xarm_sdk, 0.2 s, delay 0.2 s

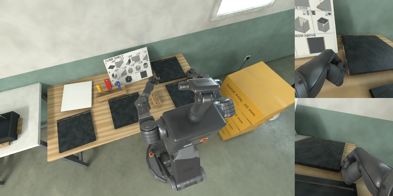R 625 -381 772, 41 47 -78, 91 -18 37, 0, tips 22 44 81, 17 50 123, 6 44 74, -10 41 66, -22 39 60. L 639 -64 771, 11 -64 -76, -99 -13 -4, 0, tips 21 -44 80, 18 -46 124, 6 -44 75, -10 -40 66, -22 -38 60. Base. Camera -235 306 2033, 49 -15 -86, -31 -95 -2
right.set_servo_cartesian([624.9, -380.9, 772.0, 154.5, -30.1, 92.1])
right.set_gripper_position(0)
right.move_thumb(21.6, 43.6, 80.7)
right.move_index(17.0, 50.3, 123.0)
right.move_middle(5.9, 43.6, 74.2)
right.move_ring(-10.2, 40.6, 66.4)
right.move_little(-22.2, 38.9, 59.5)
left.set_servo_cartesian([638.6, -63.9, 771.0, -177.2, -40.1, -84.5])
left.set_gripper_position(0)
left.move_thumb(20.8, -44.5, 80.4)
left.move_index(17.5, -46.0, 123.9)
left.move_middle(6.3, -43.6, 74.6)
left.move_ring(-9.9, -40.0, 66.1)
left.move_little(-22.0, -38.4, 59.8)
base.move(0.0, 0.0, 0.0)

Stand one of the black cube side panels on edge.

right.set_servo_cartesian([624.3, -377.0, 771.1, 154.6, -30.0, 92.0])
right.move_thumb(21.8, 43.4, 80.9)
right.move_index(15.0, 50.5, 122.7)
right.move_middle(5.9, 43.6, 74.1)
right.move_ring(-10.2, 40.5, 66.9)
right.move_little(-22.1, 38.9, 59.4)
left.set_servo_cartesian([637.2, -69.3, 770.5, -177.4, -40.0, -84.4])
left.move_thumb(20.8, -44.6, 80.4)
left.move_index(17.0, -49.5, 125.2)
left.move_middle(6.2, -42.9, 74.7)
left.move_ring(-9.9, -40.0, 66.0)
left.move_little(-22.0, -38.4, 59.7)
base.move(0.0, 0.1, 0.0)
